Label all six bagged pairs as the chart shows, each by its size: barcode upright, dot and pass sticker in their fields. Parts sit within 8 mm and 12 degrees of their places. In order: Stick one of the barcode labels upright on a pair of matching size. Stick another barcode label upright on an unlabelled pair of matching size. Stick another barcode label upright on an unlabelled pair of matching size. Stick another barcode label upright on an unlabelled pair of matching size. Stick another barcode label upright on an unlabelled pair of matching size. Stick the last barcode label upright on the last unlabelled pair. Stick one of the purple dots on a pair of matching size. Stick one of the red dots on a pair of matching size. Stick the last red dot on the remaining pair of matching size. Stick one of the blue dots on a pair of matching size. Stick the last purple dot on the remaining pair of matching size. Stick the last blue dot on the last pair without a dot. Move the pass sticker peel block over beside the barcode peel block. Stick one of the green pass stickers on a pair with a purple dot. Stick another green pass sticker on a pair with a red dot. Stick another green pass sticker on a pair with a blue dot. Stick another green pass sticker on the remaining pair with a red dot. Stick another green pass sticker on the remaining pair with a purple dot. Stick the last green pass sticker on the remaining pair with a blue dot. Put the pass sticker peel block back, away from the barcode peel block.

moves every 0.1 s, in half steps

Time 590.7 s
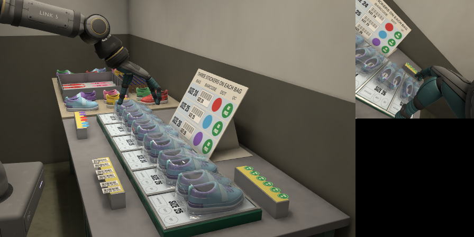C517 R473556483500600500598500518081t513490603i518589604m503590605e380497437

R502500498
Rm500499500
Ri498500500m500484499
Ri496500500m500463488
Ri496500500m501453468
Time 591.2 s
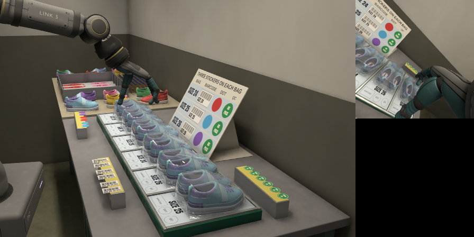C517 R473556483500600500598500518073t513490603i515589604m503561599e380497437

Ri497500500m502465463
Rm501485474
hold
Rm500499495
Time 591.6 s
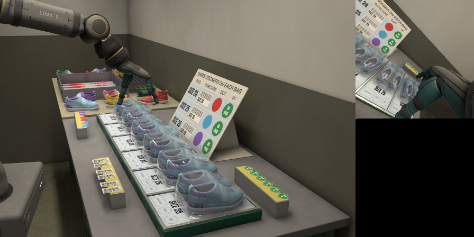C517 R473556483500600500598500518061t513490603i513589604m505537566e380497437

Rm500500496
B501496506
B503487521
B505476538
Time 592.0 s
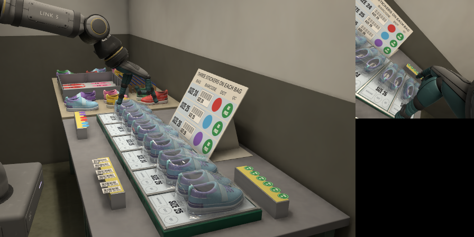C517 R472556484500600500598500522061t513489603i513589604m505537563e381497435

B507469549
B508468551
R502500502 B507473544
B504483528
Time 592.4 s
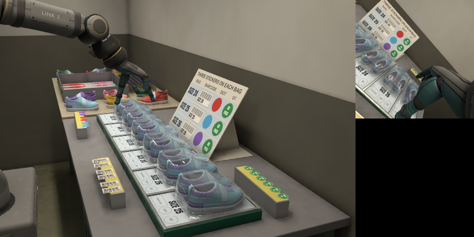C517 R471556486500600500594500535061t513489603i513589604m505537563e387497425

hold
hold
hold
hold
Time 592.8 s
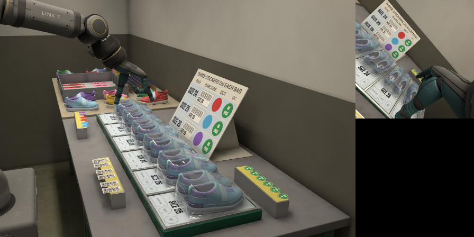C517 R470556487500600500593500536061t513489603i513589604m505537563e388497424

hold
hold
hold
R496496503497482505500t500505501i500496501
R489494508494464511500t500510501i500490501
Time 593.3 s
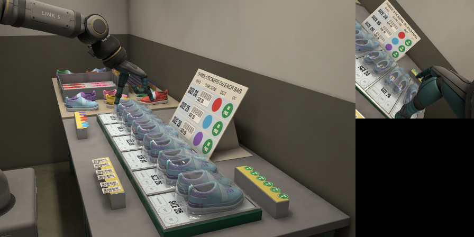C517 R470556487499600499593501538059t513491604i513588604m505537563e388497424

R480502513490446516500t500512501i500487501
R472516517489434518500t500513500i500487500
R463532522485424521500t500512500i500488500
R459542525481416519500t500512500i500488500
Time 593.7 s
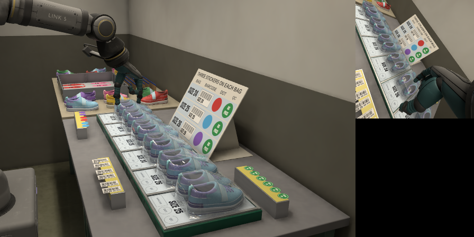C517 R465558489491599490572513568035t513506605i513571605m505537563e391497426

R456548527477412518500t500513500i500488500
R456552525474412514500t500511500i500489500
R456552525471412511500t500509500i500495500
R455554523471412507500t500502500i500496500
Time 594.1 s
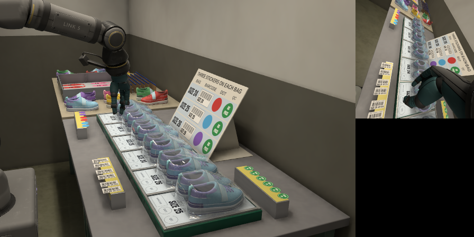C517 R457567493493595470525531592015t513520605i513558605m505537563e398499434

R453556524470412503500t500501500i500499500
R453556522472412501500t500506498i500492498m500500499
R453556522471412497500t500502500i500499500m501500500
R453556520472412492500t500505499i500495499m500500499
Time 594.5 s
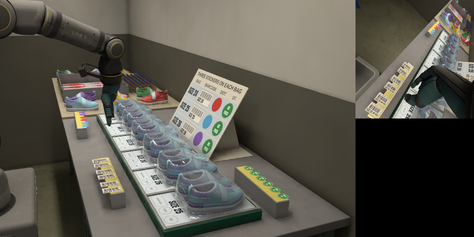C517 R449576497513588454476548584009t513524604i513554605m505536562e402501441

R453558520473412486500t501510497i501491497m500500498
R452558516477412483500t500499500i500502500m500500501
R454558516478414479500m500500501
R456560513482414477500t499494502i499507502
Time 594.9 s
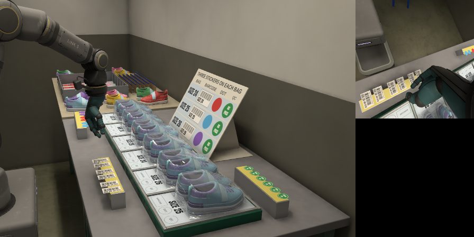C517 R442587501546578457443563553007t513525603i513553604m505536562e402502447

R457560511484412476500
R459562509488412474500
R462560506492412473500
R468558503496414472500
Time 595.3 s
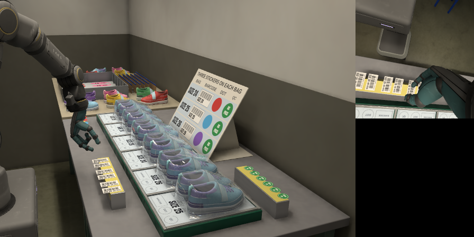C517 R435597503575565484436576513011t513523605i513556605m505536562e399502449

R476550502500422474500
R484542501502432477500
R492534499503444483500
R497526496504458487500
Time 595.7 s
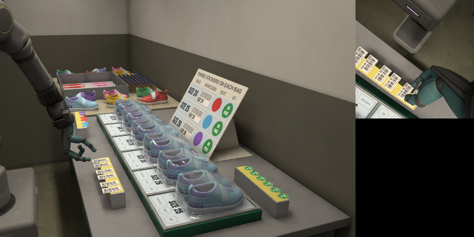C517 R432605505582553520449585487011t513523605i513556605m505536562e396502448

R500516498503474493500
R500506498
hold
hold
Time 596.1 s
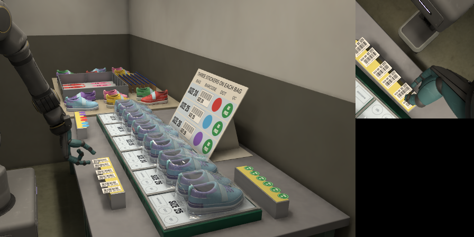C517 R431607505581550530453586483011t513523605i513556605m505536562e395502448

hold
hold
R504498497
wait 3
R502512498500500498500
R502524500
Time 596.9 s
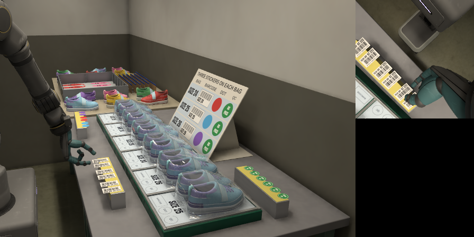C517 R432608505582550529453587482011t513523605i513556605m505536562e396502448

R509536503
R513536506502500500500
R517526505
R519514505
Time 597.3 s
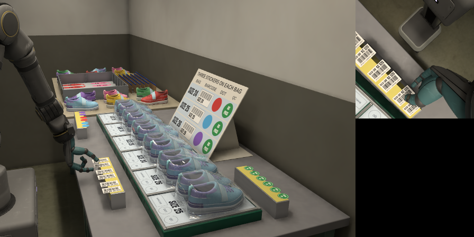C517 R434614506582549530454587483011t513523605i513556605m505536562e397504454

R519504503
R519500503
R512500502
hold
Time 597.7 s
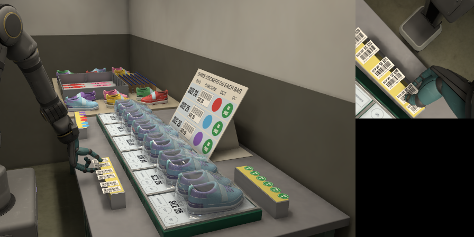C517 R436614507582549530454587483011t513523605i513556605m505536562e398505455

hold
R502498500
hold
Rt500504500i500498500
Rt500506500i500496500
R500498498t500506500i500495500
R498496498t500505500i500495500
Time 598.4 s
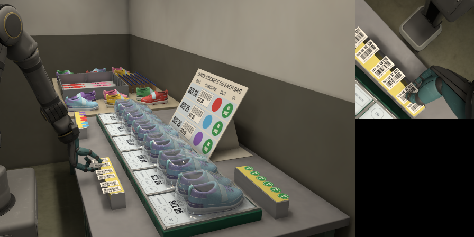C517 R436614507582549530454587483005t513527605i513553605m505536562e398505455

R497496496t500505500i500495500
R497496496t500505500i501495500
R497496496t500505500i501495500
R498496498t500505500i501495500
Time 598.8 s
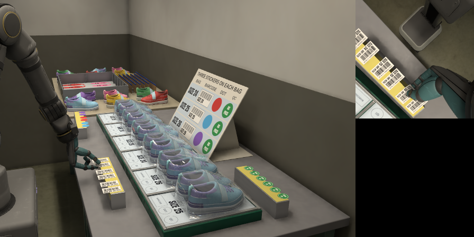C517 R436614507582549530454587483000t513533605i514547606m505536562e398505454

Ri501495500
Rt500504498i500496498
Rt501507497i501493497m500500497
R502498500t501508497i501494497
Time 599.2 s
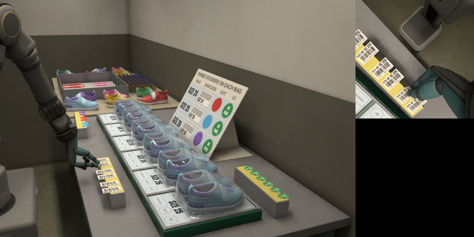C517 R435613507582549530454587483000t513534605i514543605m505536562e398505454

Rt501511497i501494498m500500497
R504490499m500500497
R504480499
R504468499m500500497
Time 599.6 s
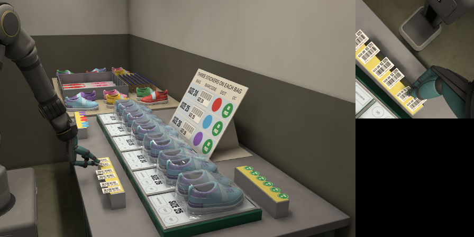C517 R436612507582549530454587483000t513535605i514543605m505537558e398504453

R502462498
R502470498
Rm500501498
hold
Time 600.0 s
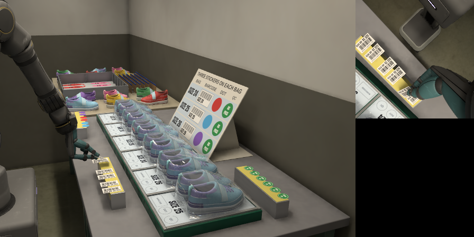C517 R436607507582549530454587483000t513535605i514543605m505537555e397502449

hold
R509486503498518502500t501507498i501496499
R517474503499538504500t500502500i500499500
R535466504499558506500t500499500i500501500m500500501
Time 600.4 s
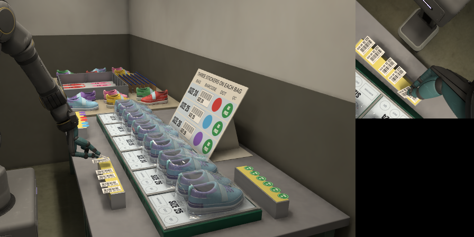C517 R437605507584550522451586487000t513535605i514544606m505538554e397503449

R551470502499570508500t500498500
R573476498502582510500t500498499i500502500e526522538
R588486496502590510500t500498500i499503501
R597494496504592510500t500495499i498509501m500499501
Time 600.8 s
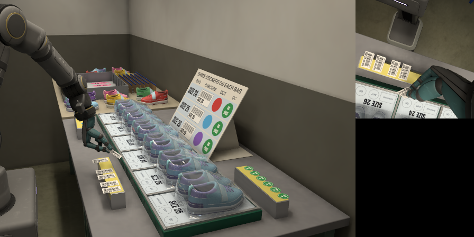C517 R448600506581555482446584512000t513532605i514543606m505538555e402506455

R600502494506594509500t500490499i498517500m500499504
R598510494507594507500i498517497m500500505
R592516493507592507500t500494500i499515495m500500505
R578522493507584505500t500498500i499511496m500499503
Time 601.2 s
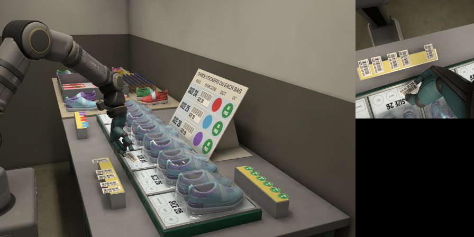C517 R464602504556560442459580543013t513523604i512560604m505537560e413516464

R564526494507572505500m500500502
R544526495507558503500i500501500
R528524496506544501500i501498502
R514516498504526499500i501495502
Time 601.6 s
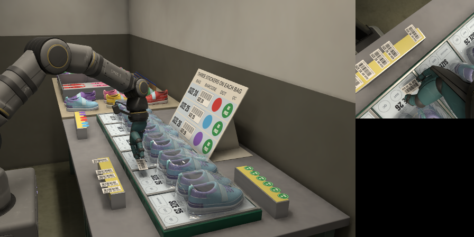C517 R472607503528563428477577559016t513522604i512565603m505537562e421525468

R506508497502512500500i501494502
Ri500494502
Ri500495501
Ri500495501
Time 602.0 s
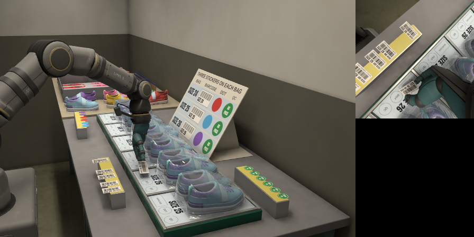C517 R473608502524564427481577561013t513522604i513559605m505537562e422526468

Ri500496500
Ri500497500
hold
R499502496502500502500
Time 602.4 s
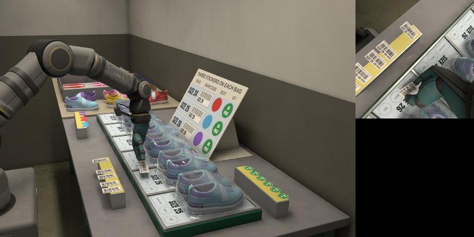C517 R473608502524564427481577561011t513522604i513555606m505537562e422525468

R499512492509500503500
R500518490517500507500
R500520490530500511500i500501500
R503518491543500515500
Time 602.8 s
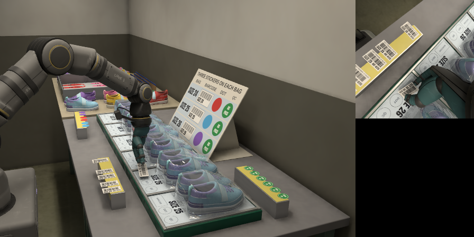C517 R472611501522571433478570567011t513522604i513555606m505537562e423523465

R502516489554500518500
R504512489562500520500
R504510487566500522500
R506508487569500523500i500501499
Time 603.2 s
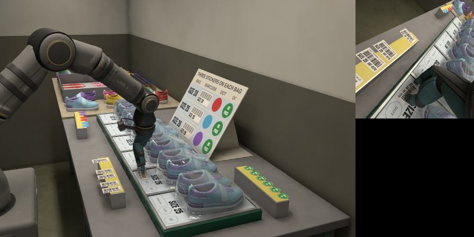C517 R472614501512592462471540587011t513522604i513555606m505537562e428518453

R506508487568500521500
R506508487564500520500e551518413
R506510489555502517500e545526426
R505510491543502513500
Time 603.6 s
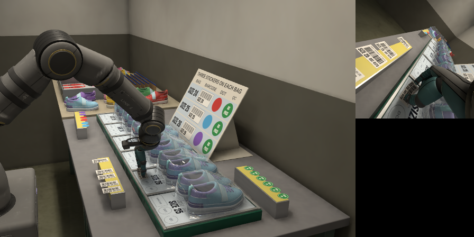C517 R472616500500600499468501595011t513522604i513556605m505537562e437520437

Ri499501501
R502504498511500504500i499503501
Rt501506499i501496499
Rt501512497i502489497m500500497
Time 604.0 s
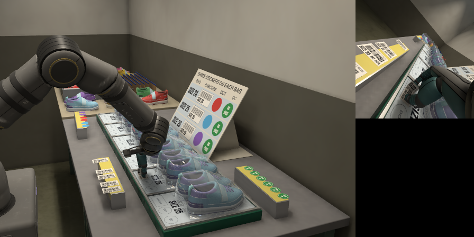C517 R473617500497599510469490595011t513523604i513557605m505537562e439522433

Rt501512497
Rt500497501i498513501m500500501
hold
Ri497517502
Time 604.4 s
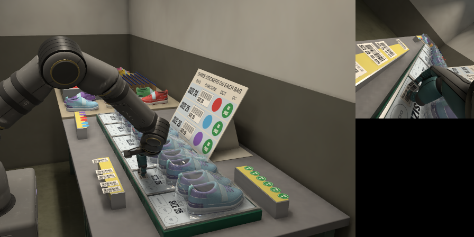C517 R473617500497599510469489595005t513530603i513559605m505537561e440523433

Ri497518500
Ri497518499
Ri498517498
Ri499507498
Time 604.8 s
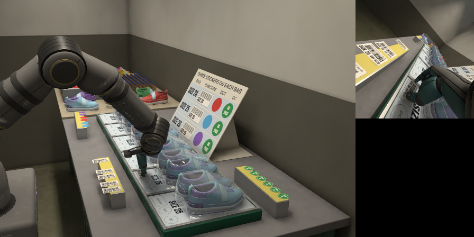C517 R473617500497599510469489595016t513529603i510579604m505537562e440522433

Ri500497500
Ri501493501
Ri501493501
hold
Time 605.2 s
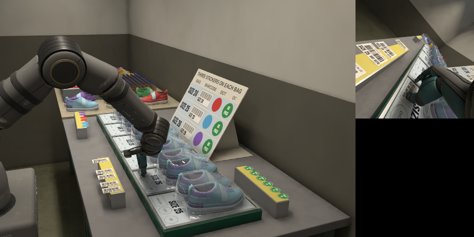C517 R473617500497599510469489595015t513528603i510574605m505537562e440522433

hold
hold
R502494502504500501500
R503486506511500502500
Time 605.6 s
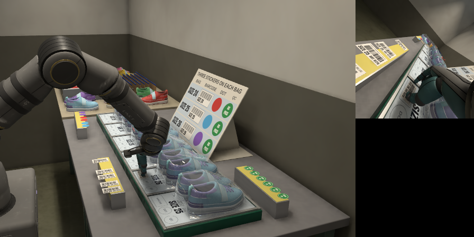C517 R473616500496599511469488594016t513526604i511573605m505537562e440523433

R500488512
R497498517t500498500i503500500
R494508515i505500501
R497512509500500502500i505501501
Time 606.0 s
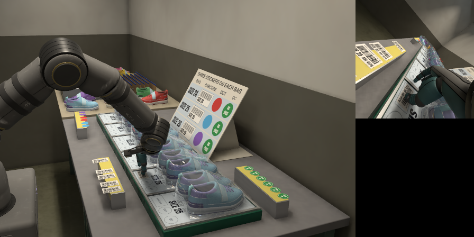C517 R472616503496599515469485594018t513524604i514573605m505537562e440523432

Ri504501500
Ri502500500
R499496504
R497490509
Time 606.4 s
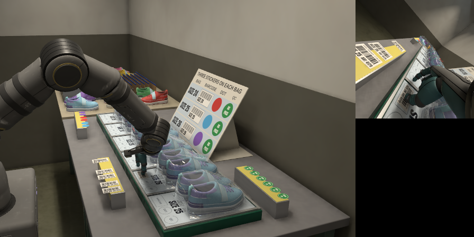C517 R472616504495599515469485594019t513524604i517573606m505537562e441524433

R495492517
R493498521
R495508517
R497510509
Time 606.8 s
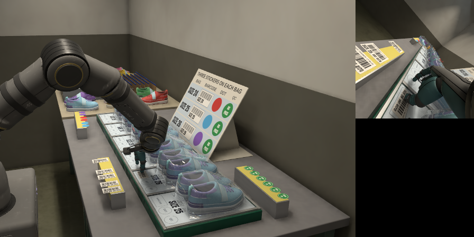C517 R471616507495599515469485594019t513524604i517573606m505537562e441524434

R500508502i501500500
R500504500
R500492500495500497500
R498480502491500495500
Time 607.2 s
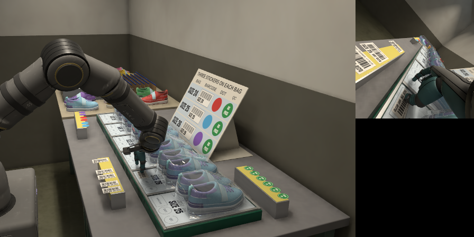C517 R471616507496599513469486594019t513524604i518573606m505537562e441524435

R500478502491500497500
hold
R502494498498500500500
hold
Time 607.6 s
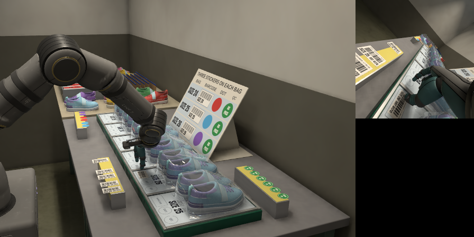C517 R471614507497599510469489595019t513524604i518573606m505537562e438522436

hold
hold
R500500500
hold
R498502500
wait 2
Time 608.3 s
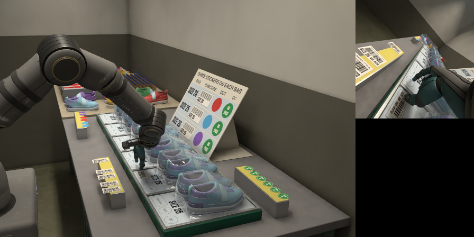C517 R471614507497599510469490595019t513524604i518573606m505537562e438522436

hold
R494486503489484496500t500499501i495497500
R485474505478466489500i495492500
R467464509469450483500i496488500
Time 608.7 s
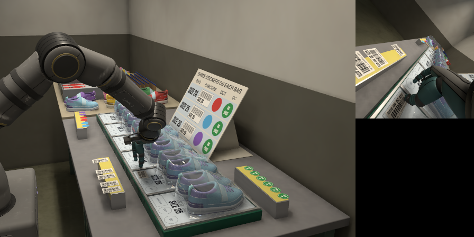C517 R469611508500600502457498590017t513523605i514568606m505537562e437521439

R451464512464440478500i499489500
R431464513459432470500t500503499i500497499
R419468513457426462500t501513496i501489497m500500499
R407474513460422456500t499500500i500497500m500500501
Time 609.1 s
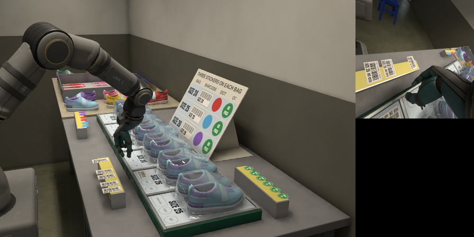C517 R458605509522596482427529562005t514529603i514556604m505537562e428516448

R403480512466422453500t500506498i501491498m500500499
R400486510474420450500t501513495i502484495m500500497
R402490508479420447500t500496501i500502501m500500501
R406498505487420443500t499490503i498507503m500500501
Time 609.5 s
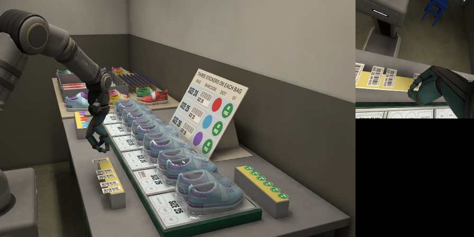C517 R442603511559580488422560517000t513531603i514550604m505537561e414509453

R414504504493422444500t499488503i498509503
R425512502500430449500m500500501
R441518501503438455500
R464524500506450465500
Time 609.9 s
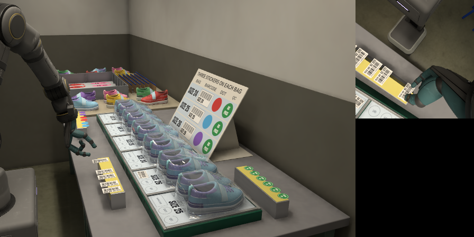C517 R430605513580558518444582487011t513523604i513556605m505537563e401505452

R482524499506462475500
R494516499506476485500
R498508498
hold
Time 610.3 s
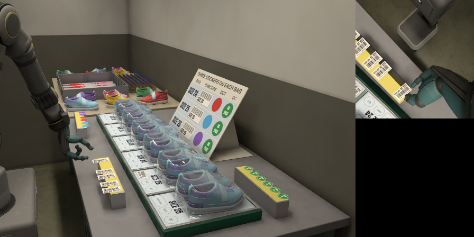C517 R428607514581549531454587483011t513523604i513556605m505537563e398504453

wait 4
R504498497
hold
hold
hold
R504512499
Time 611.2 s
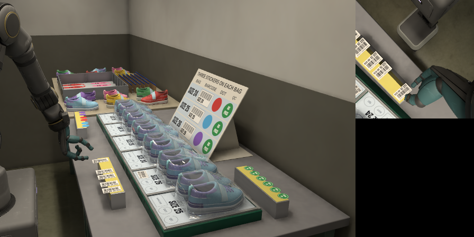C517 R428607513581549531454587483011t513523604i513556605m505537563e398504452

R506524501498502500500
R511534504
R515536506
R519526505
